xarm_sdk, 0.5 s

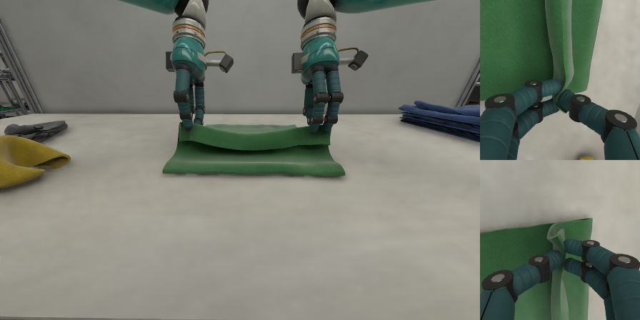R 506 -144 864, -38 -1 -92, -92 4 38, 0, tips 0 -5 141, 12 11 145, -12 11 145. L 515 98 866, -39 1 -92, -92 1 39, 0, tips 0 6 142, 12 -7 144, -12 -6 144. Base. Head 0 25. Camera 188 0 943, 91 0 -42, 0 -100 0
right.set_servo_cartesian([506.1, -144.0, 864.4, 157.7, -1.6, -91.9])
right.set_gripper_position(0)
right.move_thumb(0.0, -5.5, 141.0)
right.move_index(11.5, 11.0, 144.9)
right.move_middle(-11.5, 10.5, 144.8)
left.set_servo_cartesian([515.2, 97.7, 866.3, 157.3, 0.3, -90.8])
left.set_gripper_position(0)
left.move_thumb(0.0, 5.9, 142.3)
left.move_index(11.5, -6.8, 144.2)
left.move_middle(-11.5, -6.0, 144.1)
base.move(0.0, 0.0, 0.0)
head.move(0.1, 24.9)

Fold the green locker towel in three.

right.set_servo_cartesian([519.9, -144.3, 844.1, 156.5, -1.6, -91.9])
right.move_thumb(0.0, 14.9, 128.3)
right.move_index(11.5, -9.6, 134.7)
right.move_middle(-11.5, -8.7, 135.3)
left.set_servo_cartesian([529.2, 97.8, 846.3, 155.8, 0.1, -90.8])
left.move_thumb(0.0, -17.1, 127.5)
left.move_index(11.5, 12.3, 134.4)
left.move_middle(-11.5, 12.5, 134.2)
base.move(-0.1, 0.1, 0.0)
